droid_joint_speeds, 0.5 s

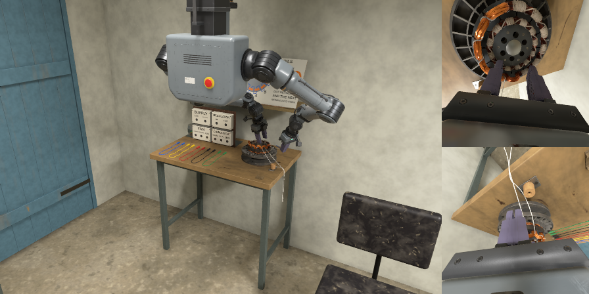R joints 39 48 -67 93 -46 -20 48, 479 -189 133, 25 36 -90, -89 46 -6, 3. L joints 44 6 -62 64 -53 -55 2, 552 -25 142, 32 -9 -94, 90 -28 33, 44. Torso joints 595. Base. Camera -1244 -782 869, 80 47 -37, 50 -86 0

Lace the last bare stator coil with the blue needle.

[-0.15, 0.52, -0.13, 0.41, 0.32, -0.38, -0.16, 1.00, 0.00, -0.01, 0.00, 0.00, -0.01, -0.02, 0.02, 0.53, -0.001, 0.000, 0.000, 0.000]
